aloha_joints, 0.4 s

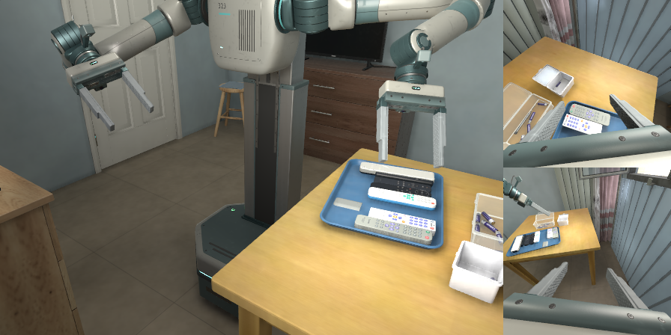R joints 61 25 -54 97 -90 66 -14, 632 67 246, 3 80 -60, 96 -19 -21, 94. L joints 76 117 -94 133 -132 49 71, 371 650 192, 56 29 -78, 56 -82 10, 108. Torso joints 690. Camera 1159 795 526, -73 -52 -44, -58 81 0
[1.328, 2.049, -1.642, 2.327, -2.309, 0.856, 1.238, 0.85, 1.069, 0.428, -0.943, 1.688, -1.572, 1.156, -0.251, 0.73, 0.690]

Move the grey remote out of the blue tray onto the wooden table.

[1.372, 1.869, -1.629, 2.388, -2.327, 1.267, 1.684, 0.74, 1.028, 0.378, -1.020, 1.742, -1.723, 1.103, -0.185, 0.68, 0.690]
